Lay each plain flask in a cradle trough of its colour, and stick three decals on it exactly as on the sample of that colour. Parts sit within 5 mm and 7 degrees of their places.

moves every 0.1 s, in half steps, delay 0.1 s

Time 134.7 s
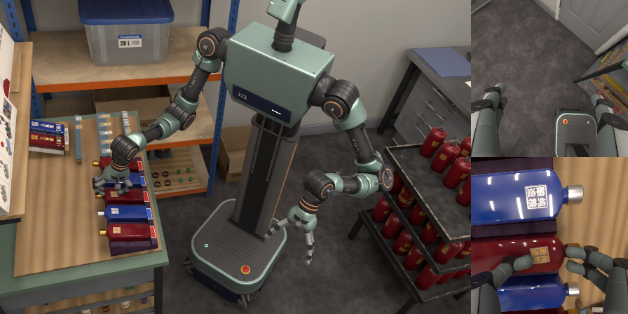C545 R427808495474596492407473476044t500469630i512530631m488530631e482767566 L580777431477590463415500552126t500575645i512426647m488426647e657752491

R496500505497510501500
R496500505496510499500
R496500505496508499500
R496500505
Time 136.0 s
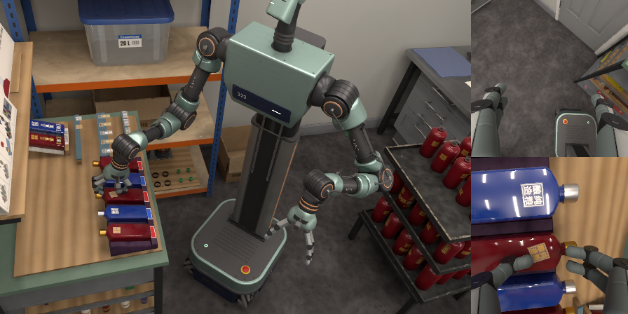C545 R426808495470595491409469473044t500469630i512530631m488530631e484767567 L580777431477590463414500552126t500575645i512426647m488426647e657752491

R503496497500478513500
R503498499499486508500
hold
R499498502
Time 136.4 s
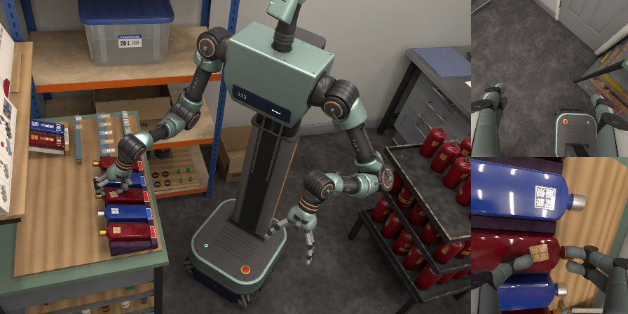C545 R426807494464592487417462459045t500468630i512530631m488530631e487769569 L580777431477590463415500552126t500575645i512426647m488426647e657752491

R499498502500500500500
hold
R501500503
hold
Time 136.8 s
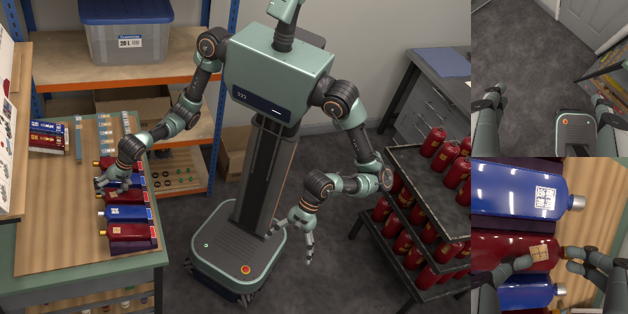C545 R426807494464592487417462459045t500468631i512530631m488530631e487769569 L580777431477590463415500552126t500575645i512426647m488426647e657752491

hold
R501500503
Rt500501500
hold
hold
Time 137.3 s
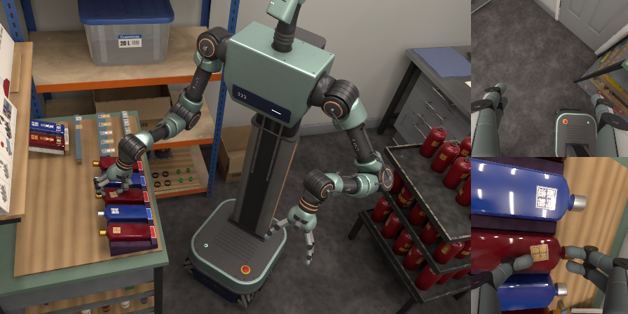C545 R426807494464592487417461459044t500469630i512530631m488530631e487769569 L580777431477590463414500552126t500575645i512426647m488426647e657752491

R501498504
R503500505t500499500
R503500505
R504500506t500499499
